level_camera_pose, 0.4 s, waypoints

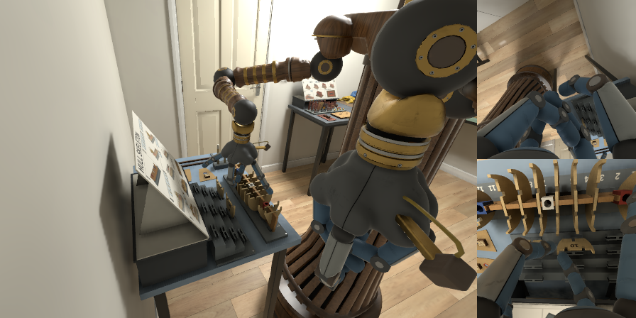R 10 508 735, -7 100 4, -44 1 -90, 11, tips 0 -16 179, 140 0 162, 0 15 179, -146 0 157. L 161 288 212, 1 100 0, -73 1 -68, 6, tips 0 18 170, -25 0 113, -1 -7 177, 15 0 151. Base. Camera 645, 2 49 87, 100 -4 0
R503627434493600504456501410011t500500500i500500500m500500500r500500500 L540572303501600500427501432006t500500500i500500500m500500500r500500500 B500500500

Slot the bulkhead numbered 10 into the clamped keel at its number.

R499628432494600507431501427011i502500498m500500499 Lt500500499i499500500m500499499r502500498
